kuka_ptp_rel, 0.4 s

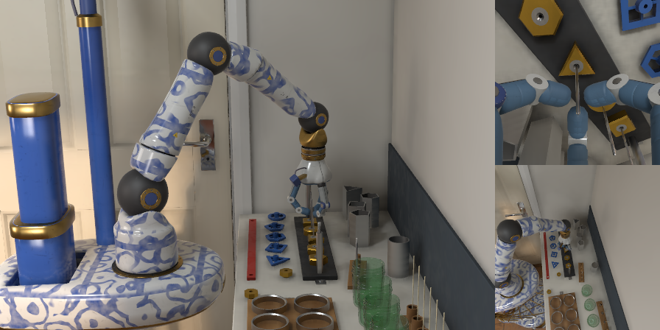R joints -28 25 2 105 1 51 -88, 449 223 88, -1 2 -100, -46 89 2, 14, tips 0 -15 132, 13 8 132, -13 8 133. Torso joints 464. Base. Camera 326 -1632 720, -2 97 -26, 100 1 -3

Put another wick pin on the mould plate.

PTP_REL {A1 0.91, A2 -2.56, A3 0.15, A4 -1.86, A5 0.01, A6 4.42, A7 -0.70}
GRIP(15.9)
